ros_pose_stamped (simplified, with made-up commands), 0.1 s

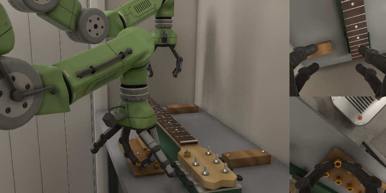R 297 -13 890, 0 0 -100, -67 74 0, 126, tips 18 -104 128, 18 103 128, -18 13 144, -18 -13 145. L 482 412 1014, 0 0 -100, -97 26 0, 66, tips 19 41 146, 18 -41 146, -18 -41 146, -18 41 146. Base. Camera 159 -706 1222, 22 94 -24, 97 -23 0
right_pose: {position: {x: 0.2968, y: -0.0129, z: 0.8903}, orientation: {x: -0.358, y: 0.934, z: -0.001, w: 0.001}}
right_gripper: {position: 0.1261}
right_thumb: {thumb_x: 0.0184, thumb_y: -0.1035, thumb_z: 0.1280}
right_index: {index_x: 0.0184, index_y: 0.1035, index_z: 0.1280}
right_middle: {middle_x: -0.0184, middle_y: 0.0126, middle_z: 0.1442}
right_ring: {ring_x: -0.0184, ring_y: -0.0126, ring_z: 0.1448}
left_pose: {position: {x: 0.4820, y: 0.4124, z: 1.0145}, orientation: {x: -0.609, y: 0.793, z: 0.000, w: 0.001}}
left_gripper: {position: 0.0658}
left_thumb: {thumb_x: 0.0186, thumb_y: 0.0408, thumb_z: 0.1460}
left_index: {index_x: 0.0184, index_y: -0.0410, index_z: 0.1465}
left_middle: {middle_x: -0.0184, middle_y: -0.0412, middle_z: 0.1463}
left_ring: {ring_x: -0.0184, ring_y: 0.0409, ring_z: 0.1463}
base: {forward: 0.0000, left: 0.0000, turn_left: 0.000}

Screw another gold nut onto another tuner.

right_pose: {position: {x: 0.2975, y: -0.0131, z: 0.9049}, orientation: {x: -0.359, y: 0.933, z: -0.001, w: 0.000}}
right_thumb: {thumb_x: 0.0184, thumb_y: -0.1034, thumb_z: 0.1280}
right_index: {index_x: 0.0184, index_y: 0.1040, index_z: 0.1287}
right_middle: {middle_x: -0.0184, middle_y: 0.0056, middle_z: 0.1416}
right_ring: {ring_x: -0.0184, ring_y: -0.0055, ring_z: 0.1421}
left_gripper: {position: 0.0665}
left_thumb: {thumb_x: 0.0186, thumb_y: 0.0409, thumb_z: 0.1461}
left_index: {index_x: 0.0184, index_y: -0.0418, index_z: 0.1465}
left_middle: {middle_x: -0.0184, middle_y: -0.0420, middle_z: 0.1463}
left_ring: {ring_x: -0.0184, ring_y: 0.0418, ring_z: 0.1463}
base: {forward: 0.0002, left: 0.0001, turn_left: 0.000}
